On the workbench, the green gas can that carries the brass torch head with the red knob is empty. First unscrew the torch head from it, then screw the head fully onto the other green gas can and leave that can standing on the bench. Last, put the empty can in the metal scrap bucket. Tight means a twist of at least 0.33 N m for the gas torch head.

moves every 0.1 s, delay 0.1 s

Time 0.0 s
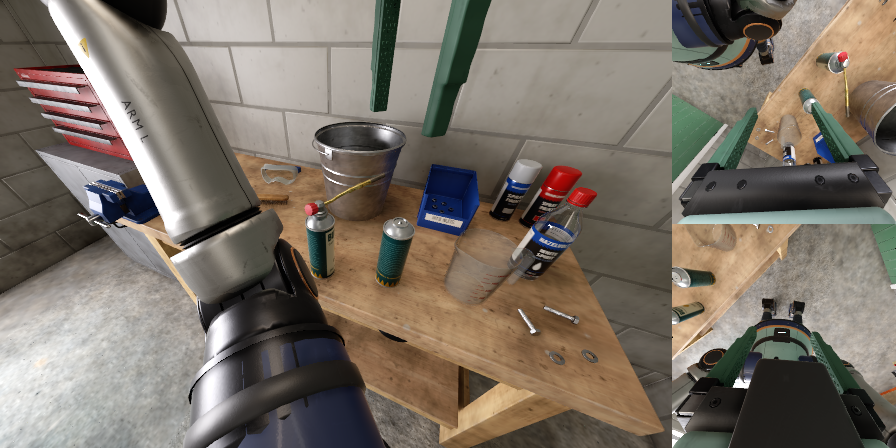C539 R559506253499600500536501407080e545481193 L519514310500600499465501594080e456489317

hold
L494503507496496500500
L486509518491490499500e485514511
L478514528486485499500e476519510
L475515532482481499500e473520506
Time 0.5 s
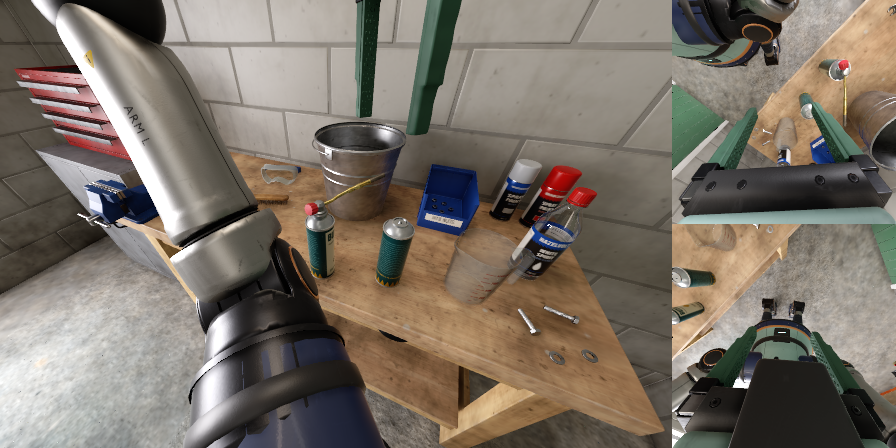C539 R559506253499600500536501407080e544481193 L515517316502600490456509589080e453492320

L475515531481479498500e475519503
L476516530480478498500e477518501
L478516528480479499500e481516500
L479516527481479499500e484514500
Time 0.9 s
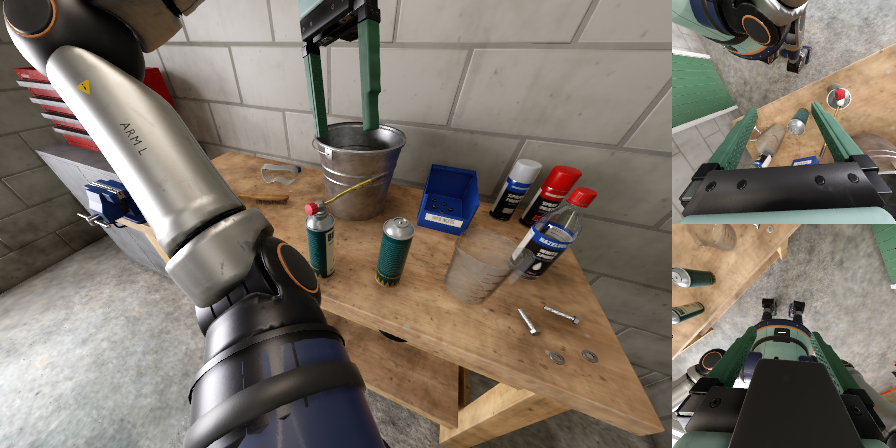C539 R559506253499600500536501407080e545481193 L504524329511592463432535564080e442500322

L480517525481479499500e485515501
L481518524480478499500e486518503
L482519523481478499500e485523506
L482520522481478499500e484525505
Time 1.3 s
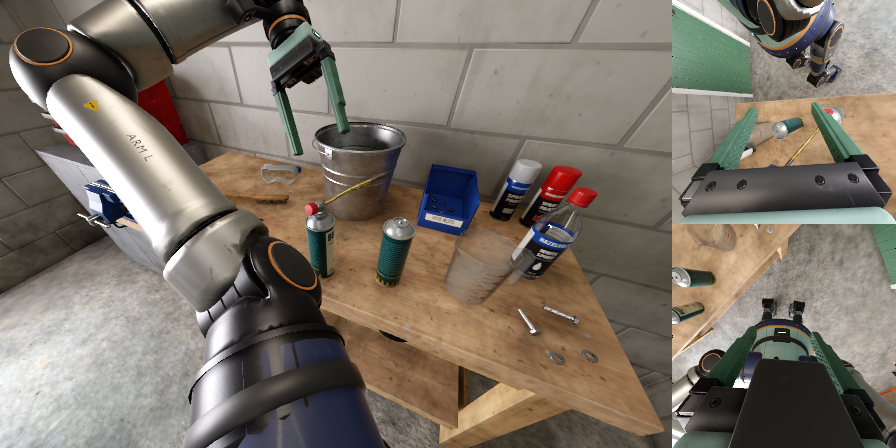C539 R559506253499600500536501407080e545481193 L496531340529577443418550526080e435508323

L483522520480479499500e486521502
L484524518480479499500e488516498
L486526516481479499500e489513495
L486528514481479499500e489512494
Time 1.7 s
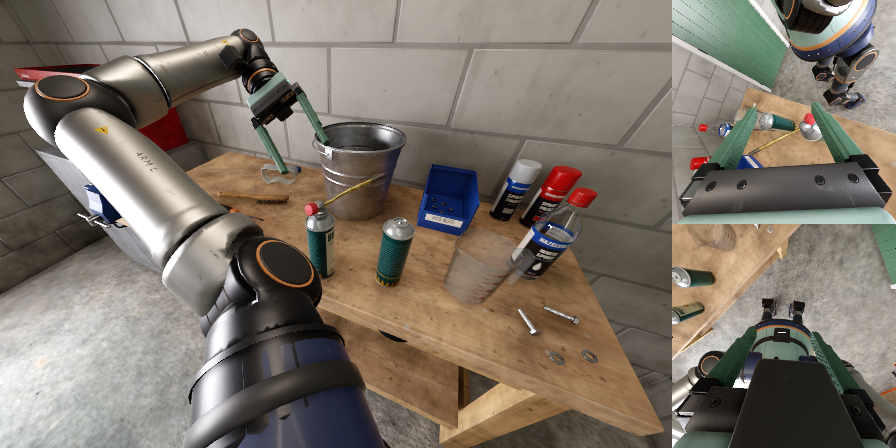C539 R559506253499600500536501407080e545481192 L489541349550558435417553483080e429517324

L487530512481479499500
L488532511481479499500
L490535508480479499500
L492536506480479499500
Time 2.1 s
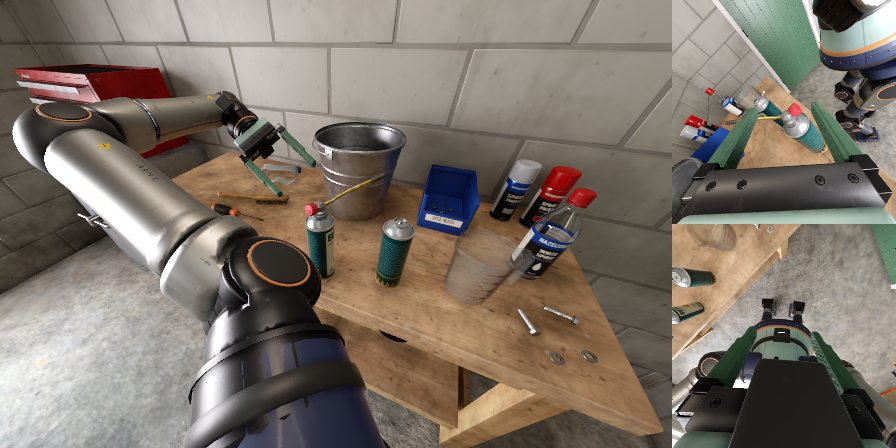C539 R559506253499600500536501407080e545481192 L484554354571537441430544443080e424523321

L495538503481479499500e494504491
L497540501481479499500e495503492
L499543499481479500500e493509492
L502545497481479499500e491515491
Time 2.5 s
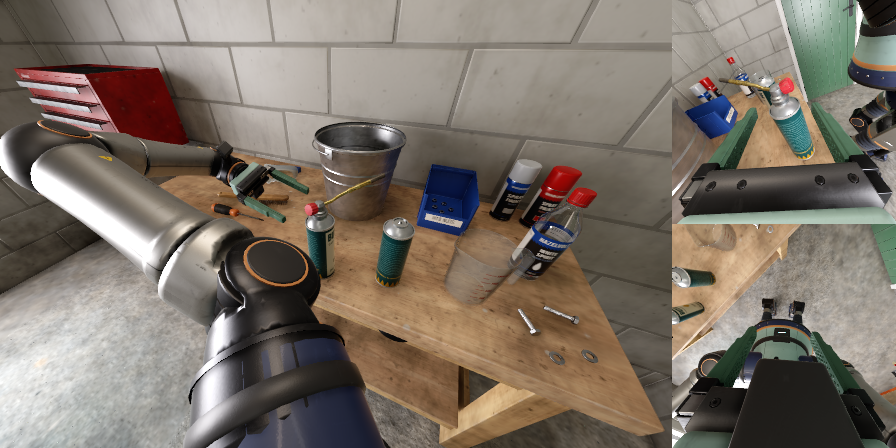C539 R559506253499600500536501407080e544481193 L482571355589520458454523414080e420527318

L504542495483482499500e495510495
L506534495487486500500e499504501
L505522496492491501500e503498506
L502510498e504496506
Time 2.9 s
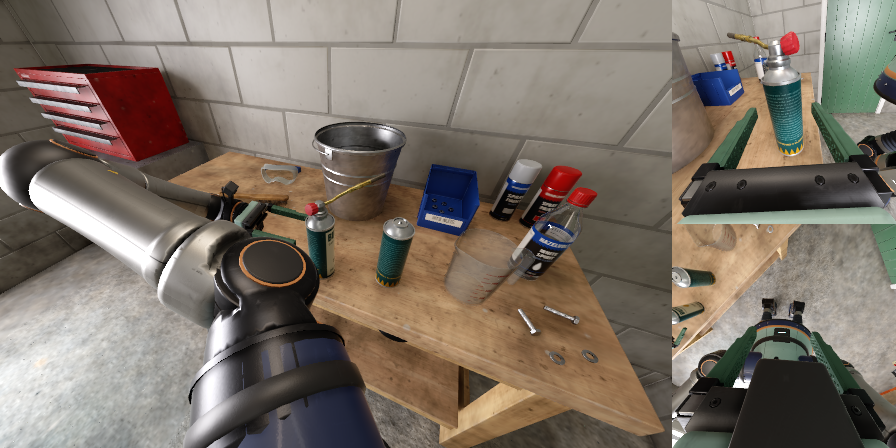C539 R559506253499600500536500407080e545481193 L483588354597511478477502403080e418532316

L500503499499499500500e503497504
L500500500500500500500
hold
hold
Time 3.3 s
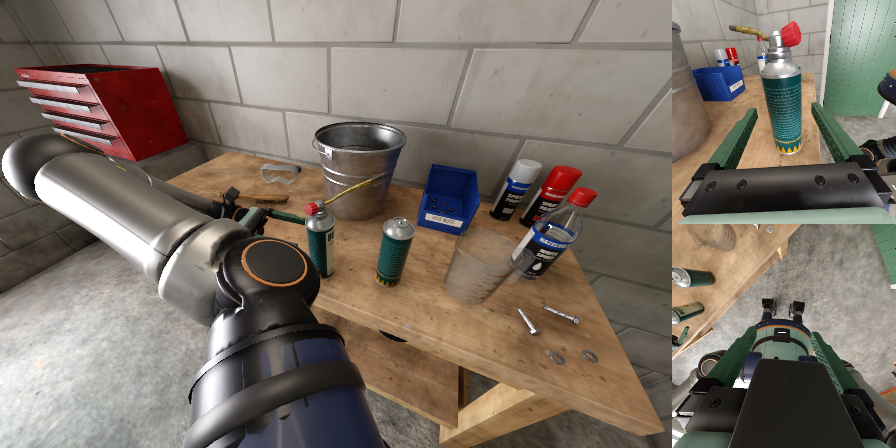C539 R559506253499600500536501407080e545481193 L484589353597511479479500402080e419530317

L502500500
L513502497
L525505495
L531506494
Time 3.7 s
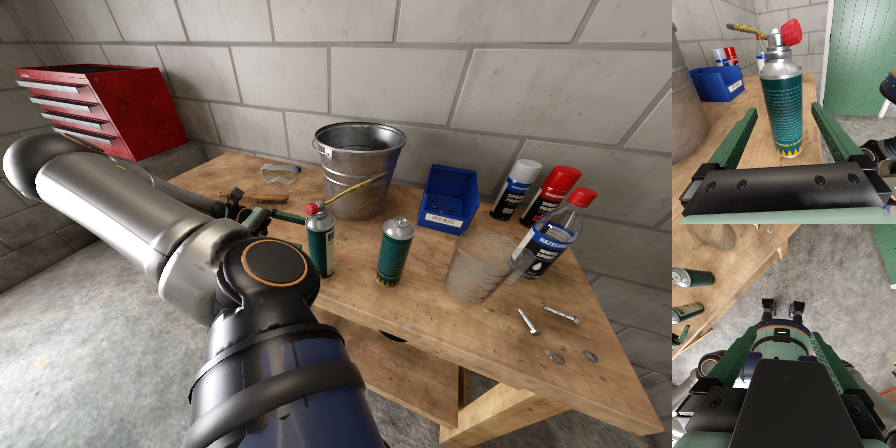C539 R559506253500600500536500407080e545481193 L487590352597512479479500402080e419530317

L532505494
L528504494
L522502495
L513501497
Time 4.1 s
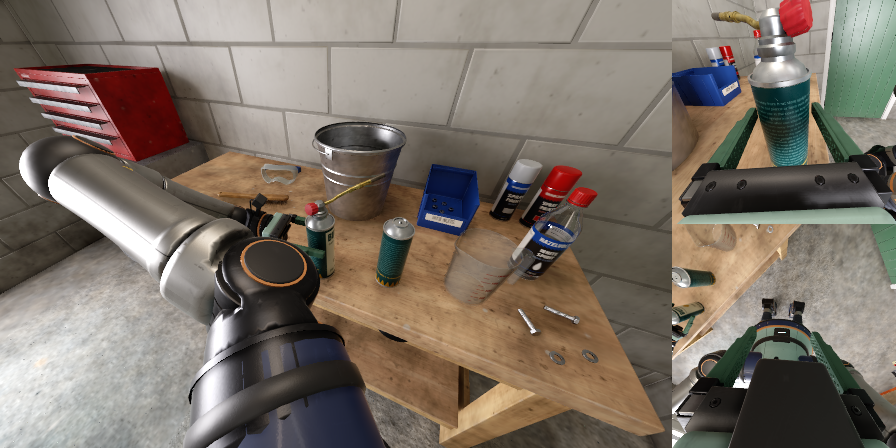C539 R559506253500600500536500407080e545481193 L500592350597511479479500402080e420532320

hold
hold
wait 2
L500500500500500500460
L500500500500500500460
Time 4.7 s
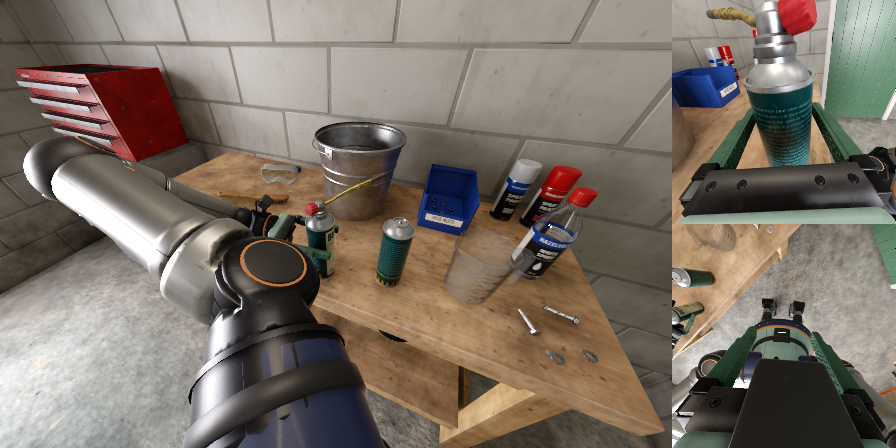C539 R559506253499600500536500407080e545481193 L502592349597512479479500402080e420532320

L500500500500500500460
L500500500500500500460
L500500501500500500490
L500500501500500500490
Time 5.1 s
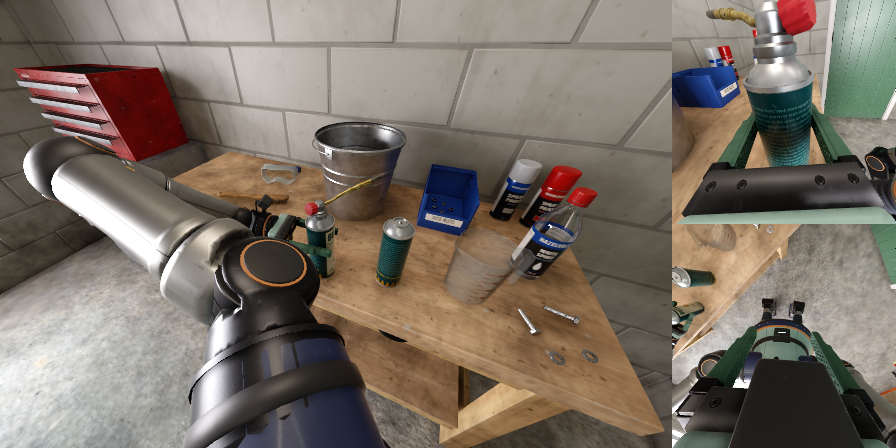C539 R559506253499600500536501407080e545481193 L502592349597511479479500402065e420532320

L500498500500500500490
L501484499500502500500
L503469495500504500500
L511462481500509500500
L520462468500514499500e506478495
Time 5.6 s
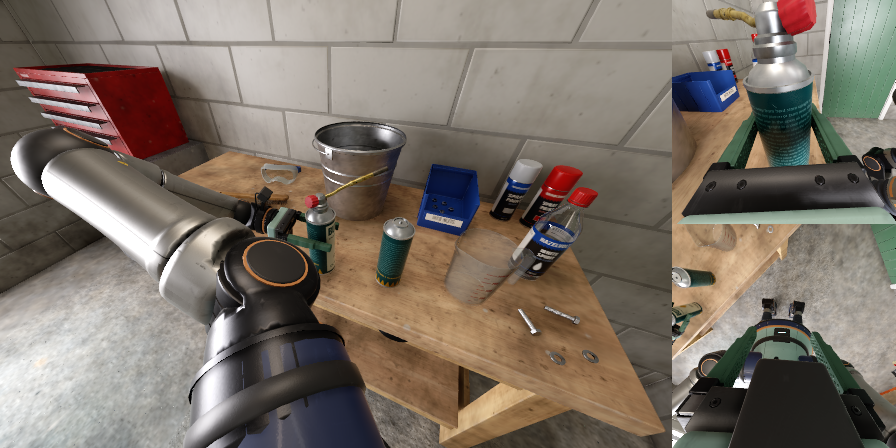C539 R559506253500600500536500407080e545481192 L503586348596512476476500403065e420528318

L527469460500517499500e508483502
L529476455500519499500e509489507
L529482453500520499500
L530485452500521500500
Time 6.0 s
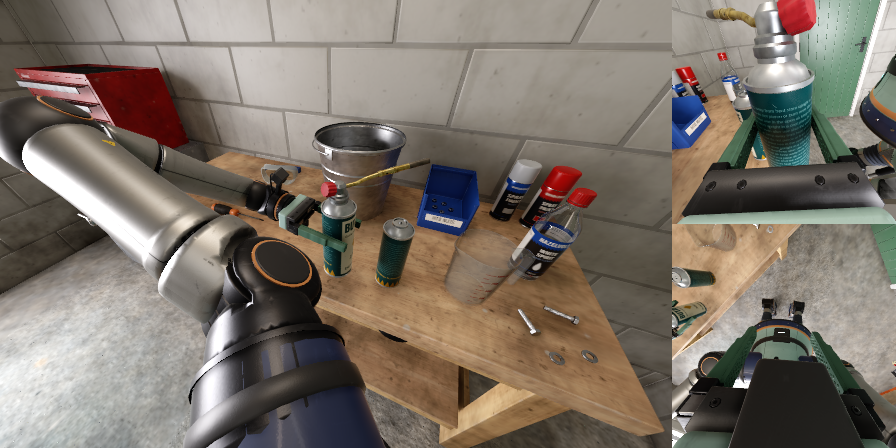C539 R559506253500600500536500407080e545481192 L513572332588512454454500411065e424520318

L530488452500521500500
R500501501500501500500 L530489451500522499500
R498506505500508500500 L529490452500522499500
R495512509500515500500 L529491452499522500500
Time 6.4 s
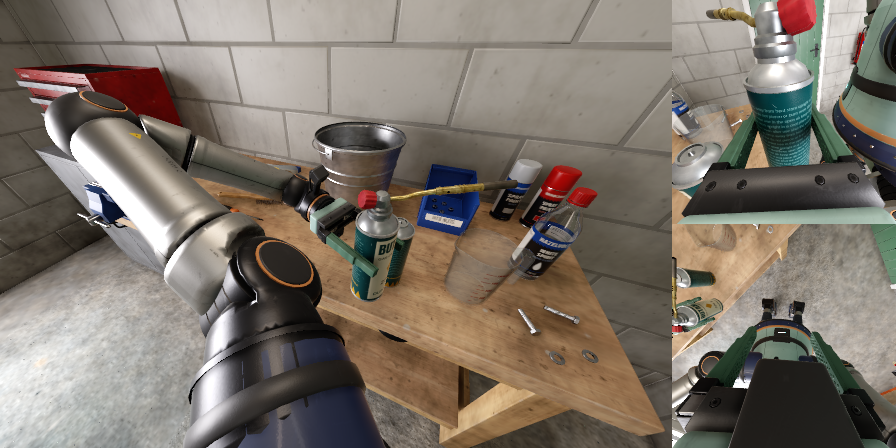C539 R559506253500600500535501406080e544481193 L526567311568512428428500431065e430522329

R492518513500522500500e501501503 L529493453499521500500
R490521516500526500500e505502504 L529494453500521499500
R491522516500527500500e502502506 L528494455500519499500
R491521516500526500500e502502507 L527494457500517500500
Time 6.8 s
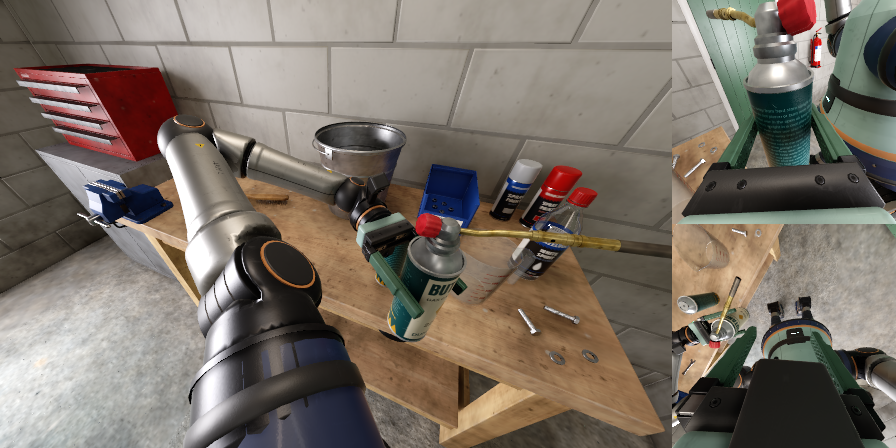C539 R556513259500600500506500400080e545481194 L538564289540512409409500459065e446535348

R491520515500526500500e505503508 L526494456499516500500
R492520515501526500500e504503508 L526493456499515499500
R493517513501522500500e502503507 L520493461500512499500
R494512509500516500500e504503506 L511494469500508500500
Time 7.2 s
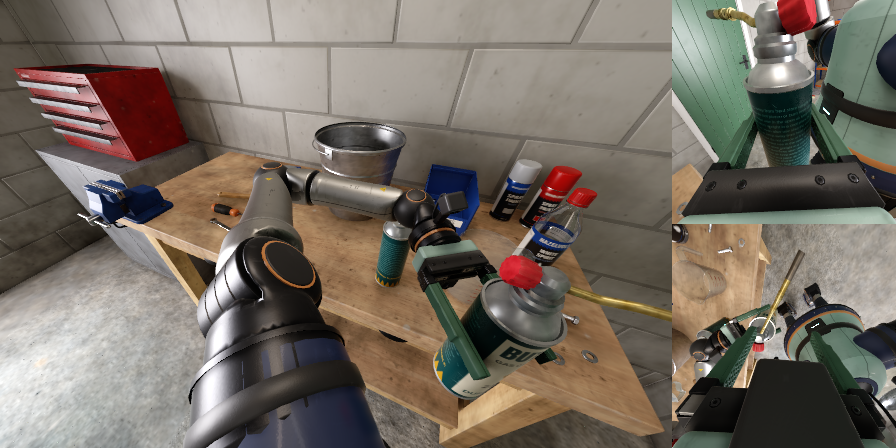C539 R552522266500600500467500406080e546482198 L548562270515511402401500485065e474561359

R496506505500509500500e504502504 L505495482500504500500
Re502501501 L503498493
hold
hold
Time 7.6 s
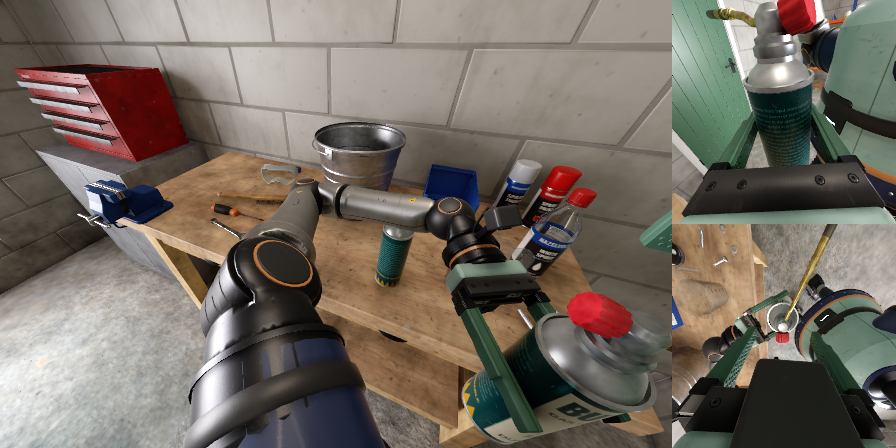C539 R550525268500600500453500412080e547483200 L551560261507512401400500493065e487567358

R499511502500499500476
R498522505500498500500
R499526504
R499526502e514505498
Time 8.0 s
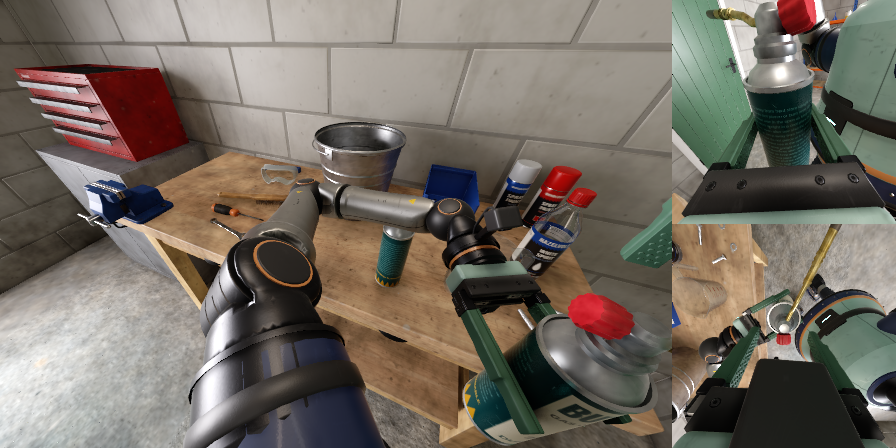C539 R550530269500600500454500411068e548484200 L551560261508512401400500492065e487567358

R500523500 L501499500
R500519500 L501499500
R500510500
R499503500
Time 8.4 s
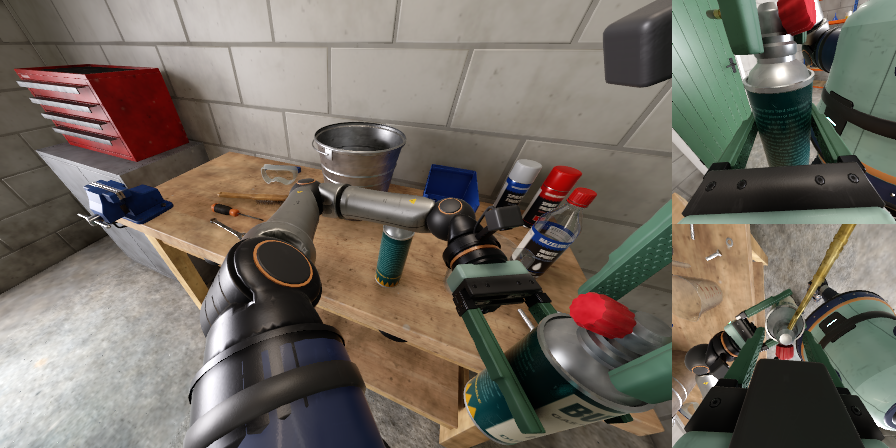C539 R550540270500600500454500411056e552485199 L551560261508512401400500492065e488567358

hold
hold
R500500500500500500460
R500500500500500500460
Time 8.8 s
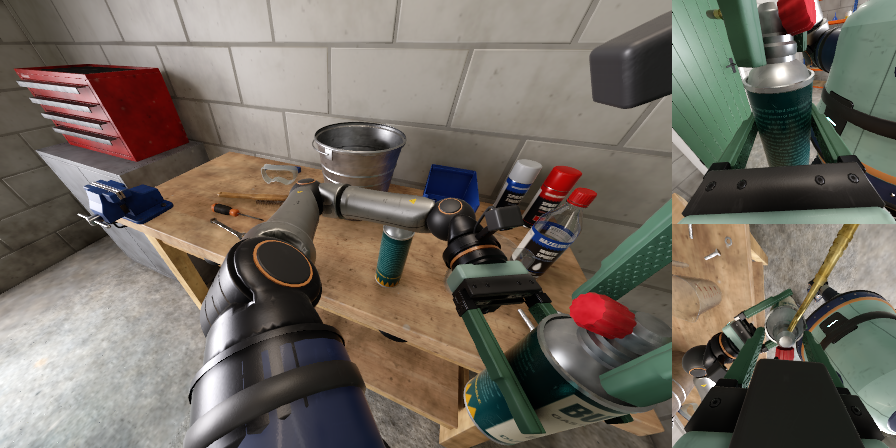C539 R550541270500600500454500411055e553485199 L551560261508512401400500492065e488567358

R500500500500500500460
R500500499500500500460
R500500500500500500490
R500500500500500500490
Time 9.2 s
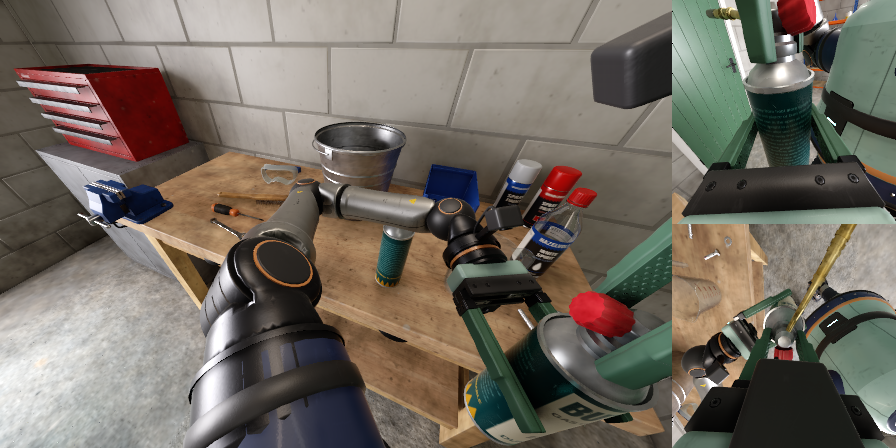C539 R550541270500600500454500411036e553485199 L551560261508512401400500492065e488567358

R500500500500499500490
R500500500500498500500
R500500500500496500500
R500500501500493500500
R500500501500491500500
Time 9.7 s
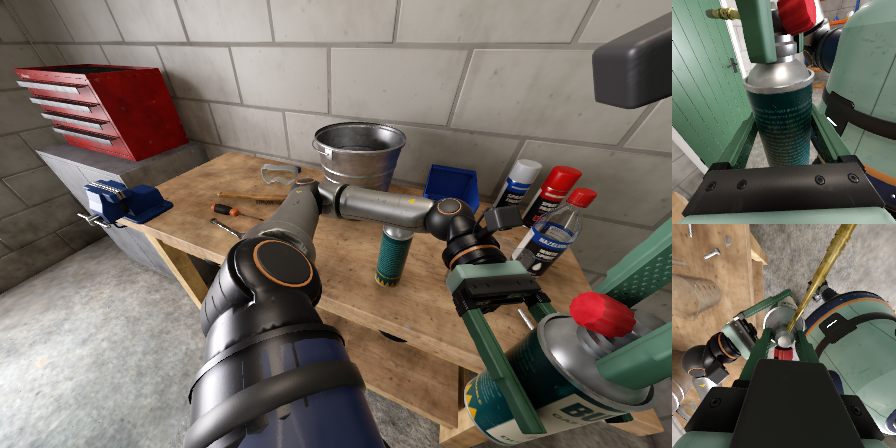C539 R550541270500600500456500410036e553485199 L551560261509512401400500491065e487567358

R500500500501489500500
R500500500501487500500
R500499500500483500500
R500500501500479500500e506504502
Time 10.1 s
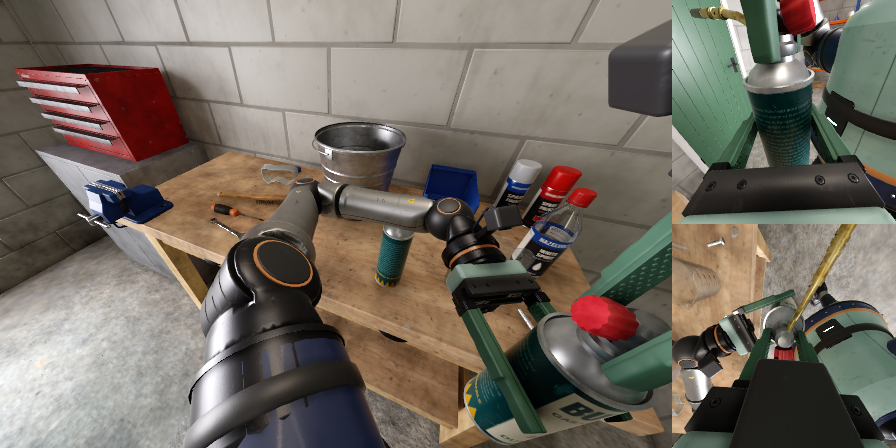C539 R550541270500600500469500405036e555486199 L551560261509512401400499491065e487567358

R500500501500472500500
R500500501500464500500
R501499501501456500500e515509503
R501499501501451501500
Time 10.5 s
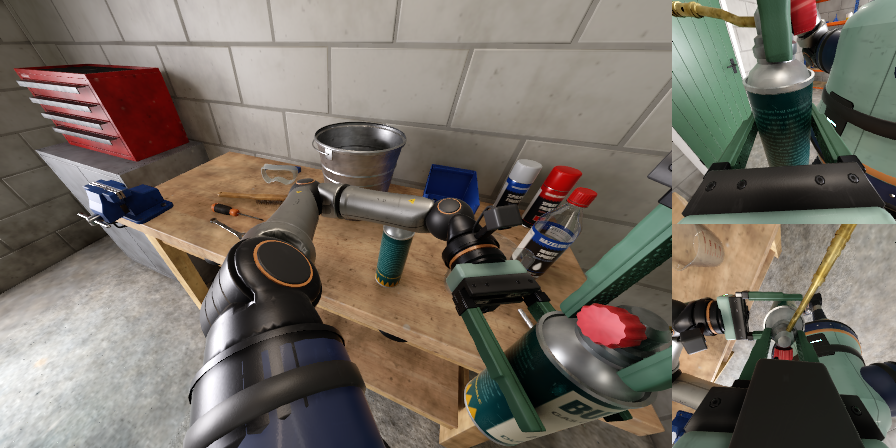C539 R550541270500600499509499400036e559489200 L551560261508511401400499492065e487567358

R500499502501448501500e516512504
R500500502501447501500
R499500503502451501500
R499500502502456501500e511510503
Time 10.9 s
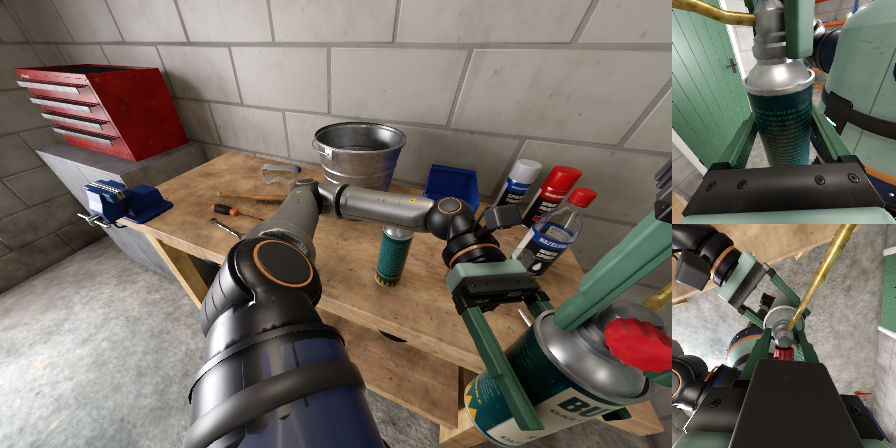C539 R550541269500600498575498433036e566494202 L551560261508511401400499492065e487567358

R498499502502465501500
R499499501501475501500
R499498501500486501500
R499497501
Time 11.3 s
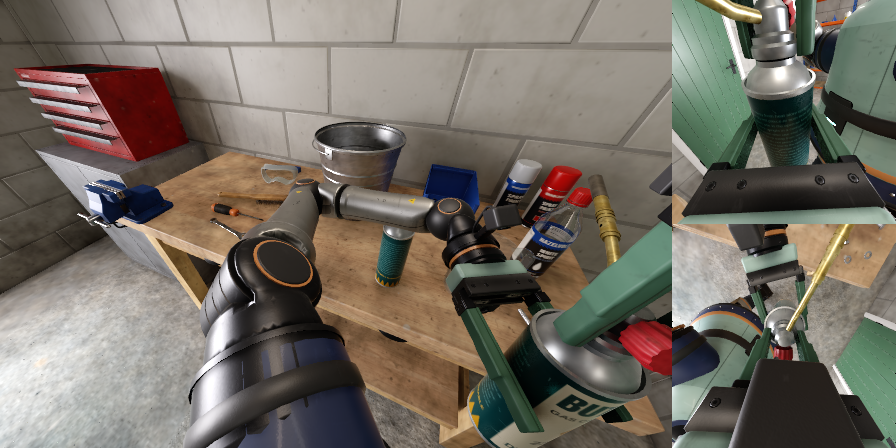C539 R550541270500600500598500480036e569498204 L551560261507511401400500493065e487567358

R498497501501499500500
hold
L501500500500500500500
hold
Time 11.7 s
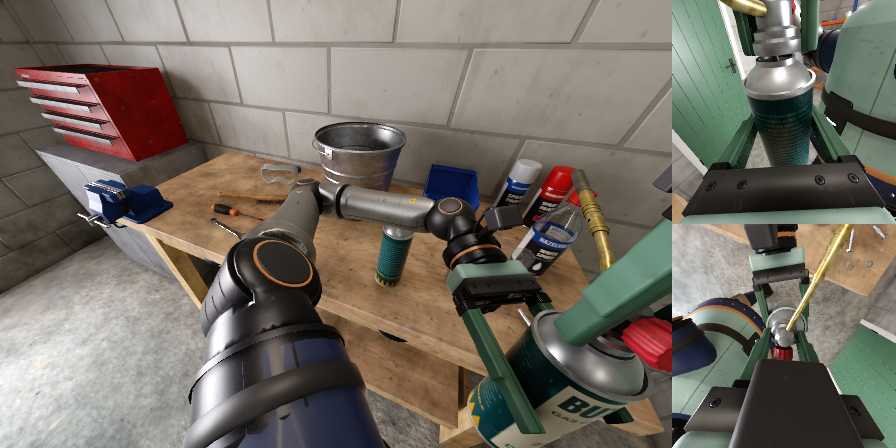C539 R550540270500600500599500485036e569498204 L551560261507512401400500492065e488567358

hold
R500489500
R500479500
R500477500
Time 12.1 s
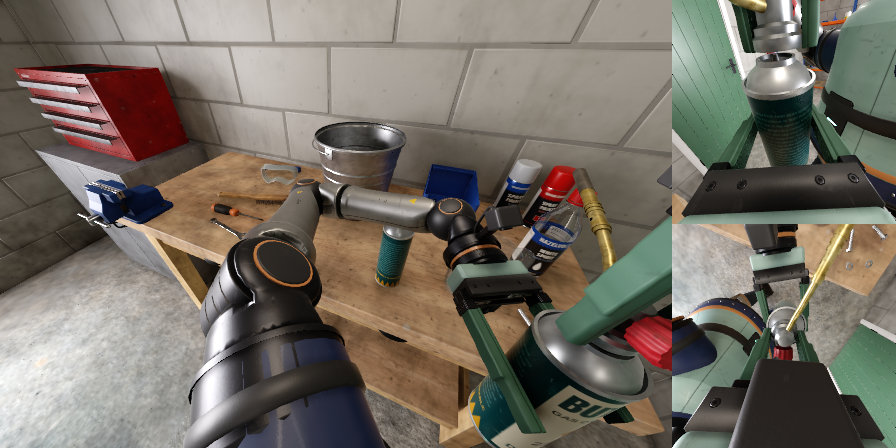C539 R550538270500600500599500484036e569497204 L551560261507511401400500492065e488567358

R500481500 L498500502
R500488500 L491503514500496500500
L483507528500491500500
L477510536501488501500
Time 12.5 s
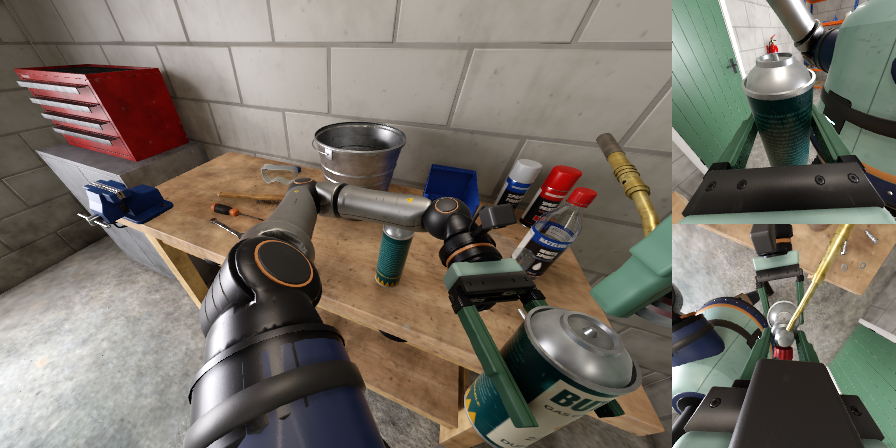C539 R550530270500600500599500484036e566496205 L549560263510511401400500490065e483566359

L475511539501487501500
R500500499 L474512542501486501500e437430477
L473511544501484501500e446436467
L473511546501482500500e454446461
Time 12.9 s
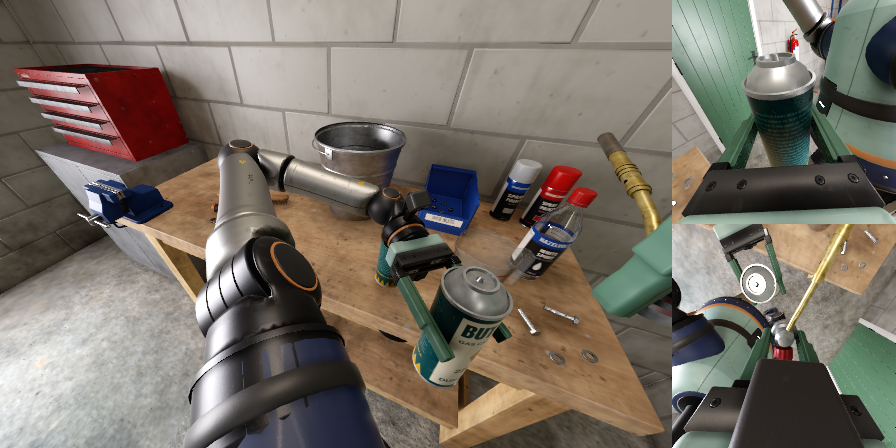C539 R550530270500600500599500484036e566496205 L540566280529513405405499470065e455542354

L472512548501480500500e461457458
L471513551501479501500
L471512551501479501500
L471513551502480501500
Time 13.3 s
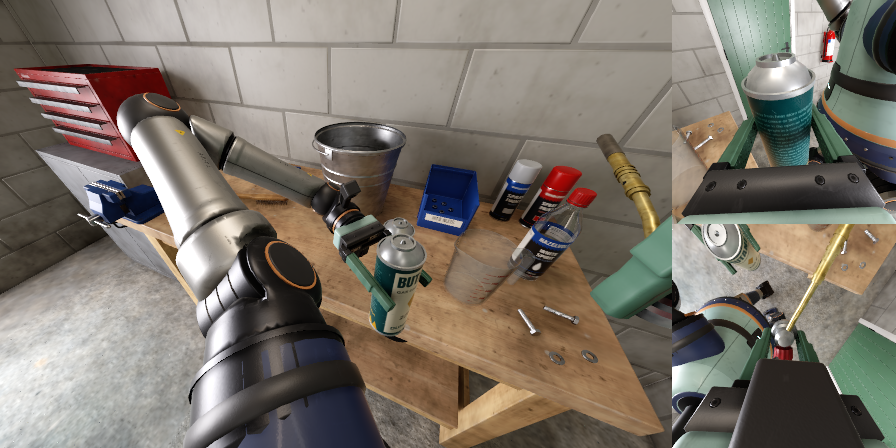C539 R550531270500600500599500484036e566496205 L528571302556515419418499443065e437522336

L470513552502480501500
L470513551501480501500
L470513552500480501500
L470512552501482501500e495502493
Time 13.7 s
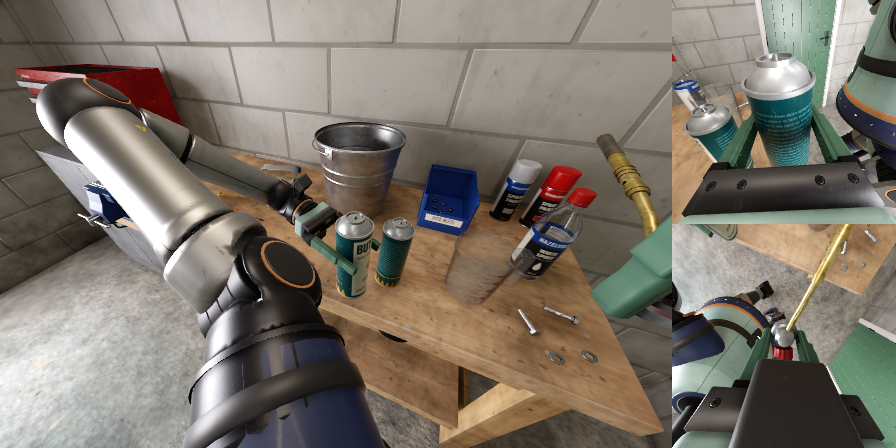C539 R550531270500600500599500484036e566496205 L516577324578518440439500420065e429518325

L469512552501484501500
L469512551500487501500
L469511550500493501500
L469510549500497501500
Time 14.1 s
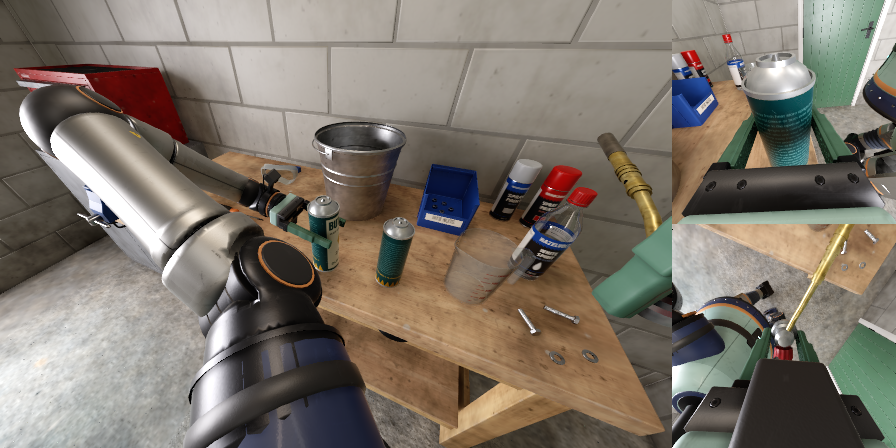C539 R550530270500600500599500484036e566496205 L503581347590520461460500408065e427520324

L470509548
L476511539
L488516523
L497518510
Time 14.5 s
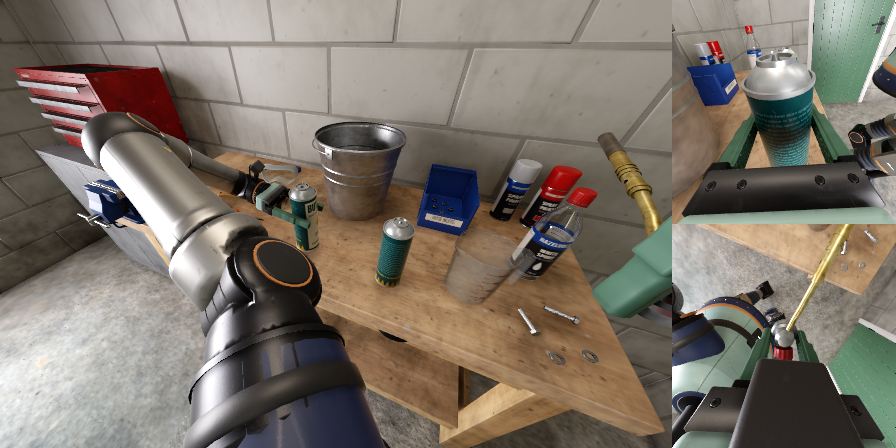C539 R550530270500600500599500484036e566496205 L490586367591520464463500407065e430529333

L500518503
L500513500
hold
hold
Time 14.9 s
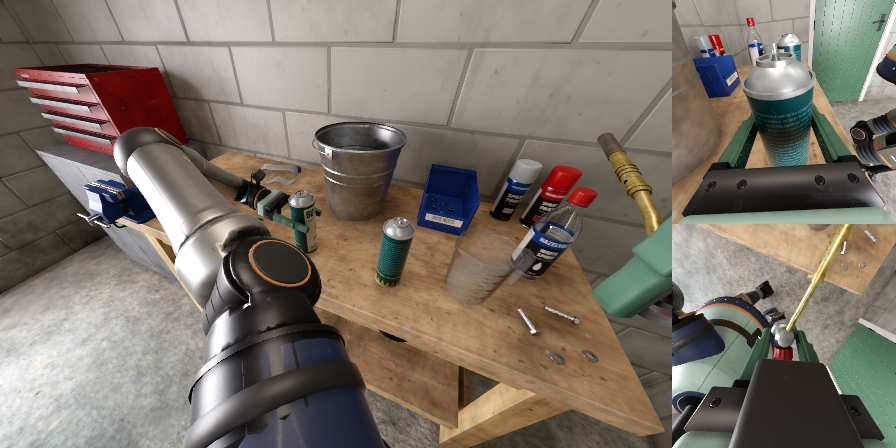C539 R550530270500600500599500484036e566496205 L489593369591520464463500407065e432534337

hold
L500500500500500500500
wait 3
L500500500500500500515
hold
hold
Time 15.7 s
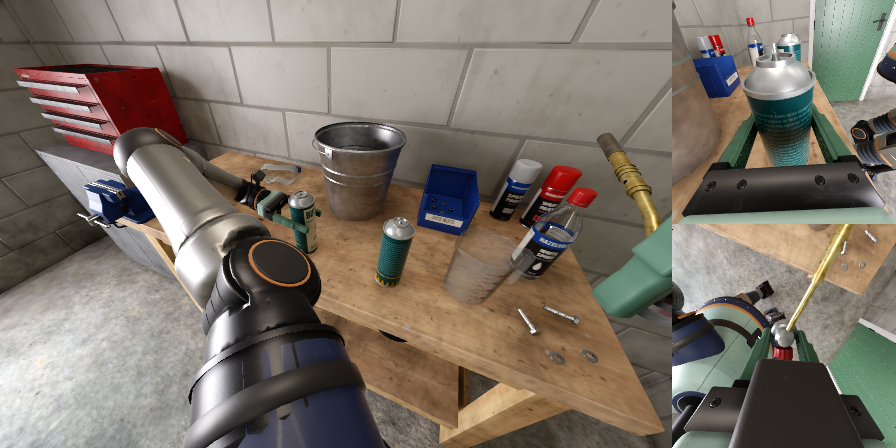C539 R550530270500600500599500484036e566496205 L489593369591520464463500407065e432534337

hold
L499500501
L488499505
L472499510
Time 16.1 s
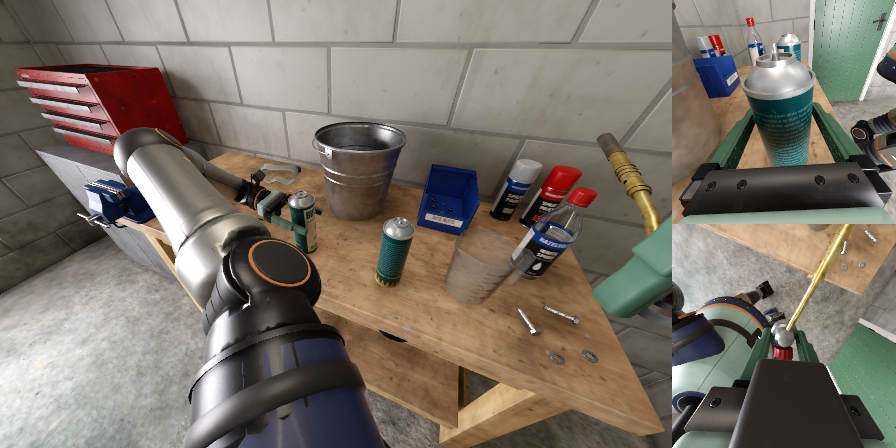C539 R550530270500600500599500484036e566496205 L489593369591520464463500407080e432534337

L460497507499500500500
L453493499
L461491480500498500500
L474491460500495499500
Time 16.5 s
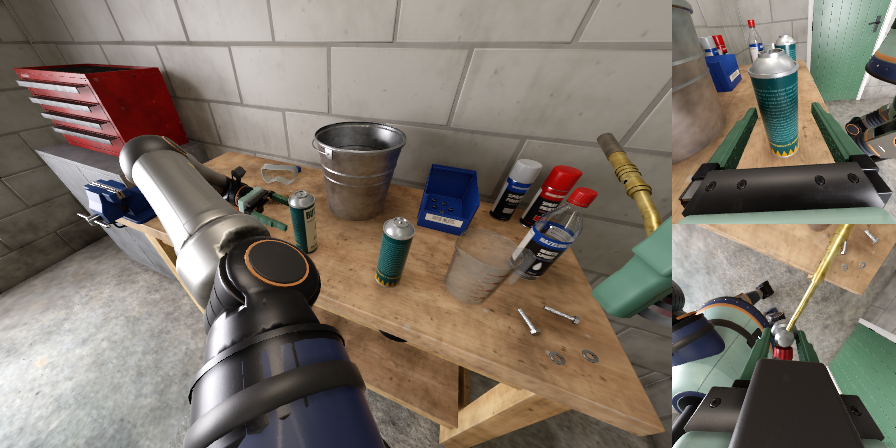C539 R550530270500600500599500484036e566496205 L473591372591520464463500407080e431537337

L494491449500493498500e481466459
L513493449500493498500
L532495457499493498500
L545497466500492498500
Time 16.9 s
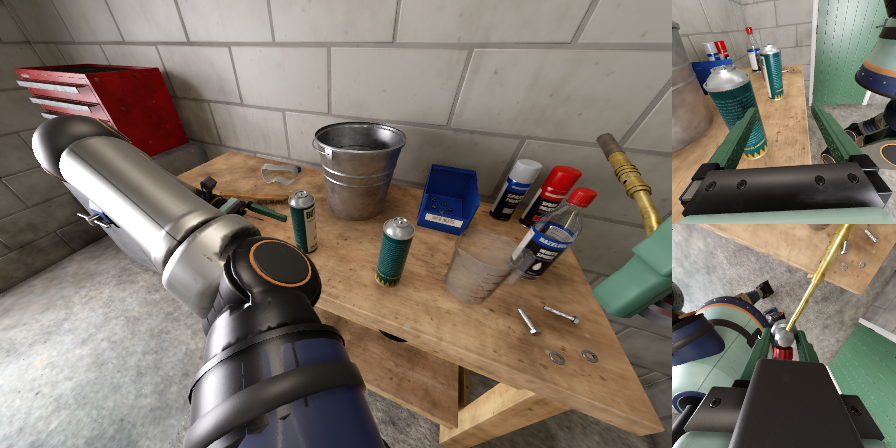C539 R550530270500600500599500484036e566496205 L469587353595518473472500404080e423525321

L553499478500492498500
L557500488500492498500e500493493
L559502496499492498500e500500502
L559503500499492499500e499509507
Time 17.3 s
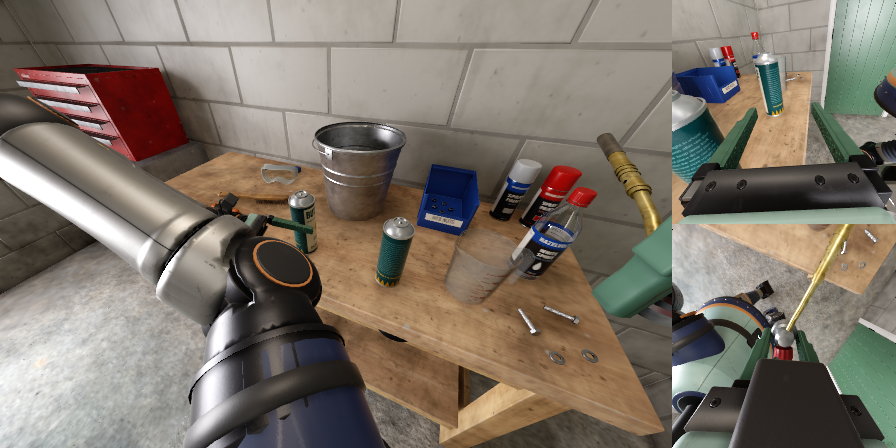C539 R550530270500600500599500484036e566496205 L490587342598514485484501401080e422519313

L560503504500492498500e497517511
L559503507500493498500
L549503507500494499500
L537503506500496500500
